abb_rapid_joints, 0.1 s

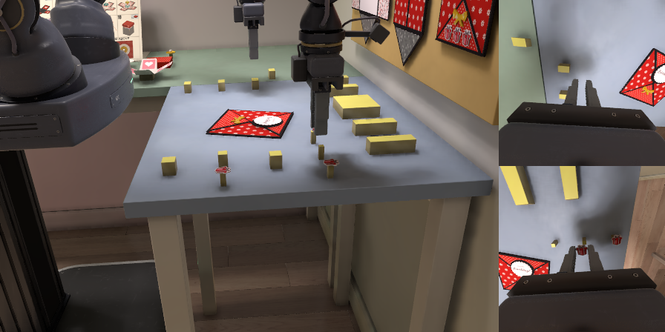R joints -16 53 -33 84 8 46 -10, 543 -244 61, 0 0 -100, -1 -100 0, 23. L joints -14 38 -12 103 -19 43 19, 464 176 102, 0 0 -100, 0 -100 0, 14. Torso joints 534. Camera 399 -920 313, 3 90 -43, 100 -6 -4
T_ROB_R: MoveAbsJ [-15.8,52.9,-33.1,84.3,8.3,46.0,-10.4], vmax, fine, tool0;
T_ROB_R: g_MoveTo 22.9;
T_ROB_L: MoveAbsJ [-14.3,37.6,-12.0,103.2,-18.8,43.1,18.8], vmax, fine, tool0;
T_ROB_L: g_MoveTo 13.9;
Set_torso [534.5];

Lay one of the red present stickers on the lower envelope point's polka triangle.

T_ROB_R: MoveAbsJ [-22.2,50.9,-34.3,90.5,8.7,43.8,-4.3], vmax, fine, tool0;
T_ROB_R: g_MoveTo 19.5;
